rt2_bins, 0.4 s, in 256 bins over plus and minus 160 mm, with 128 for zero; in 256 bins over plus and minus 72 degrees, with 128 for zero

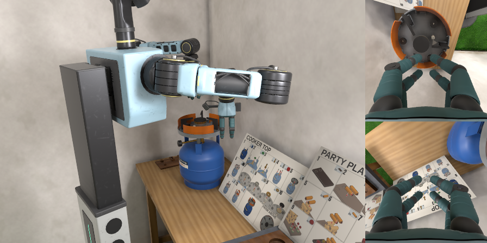R 383 -118 1041, 3 5 -100, 65 76 6, 15, tips 19 -16 131, 19 15 131, -19 15 131, -19 -15 131. L 434 156 1140, 5 3 -100, -98 21 -4, 14, tips 19 15 131, 19 -16 131, -19 -15 131, -19 15 131. Base. Camera -391 -957 1466, 53 79 -31, 82 -57 -5

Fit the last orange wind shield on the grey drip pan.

1 128 128 128 128 128 128 221 128 128 128 128 128 128 128 128 128 128 128 128 128 128 128 128 128 128 223 128 128 128 128 128 128 128 128 128 128 128 128 128 128 128
